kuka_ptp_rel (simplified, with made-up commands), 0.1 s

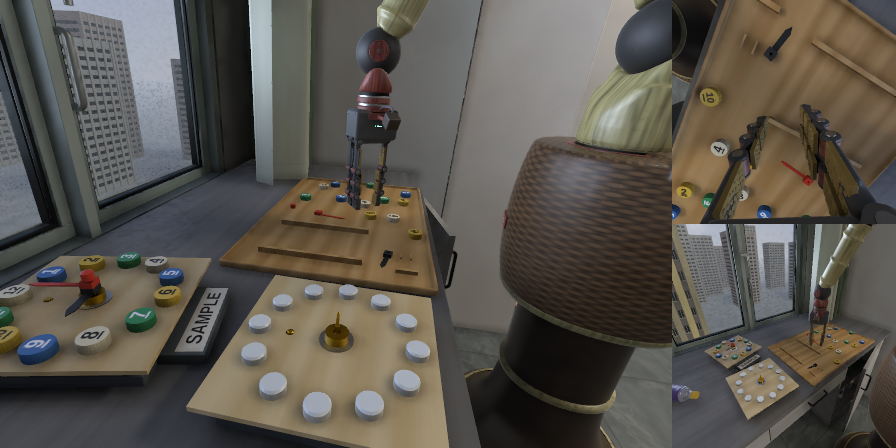R joints -20 16 39 98 1 26 64, 496 170 109, -1 1 -100, 71 70 0, 40. Torso joints 263. Base. Camera 300 835 334, 34 -86 -39, -92 -38 5

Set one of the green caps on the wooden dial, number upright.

PTP_REL {A1 2.81, A2 0.03, A3 0.15, A4 0.04, A5 0.17, A6 -0.35, A7 -1.91}
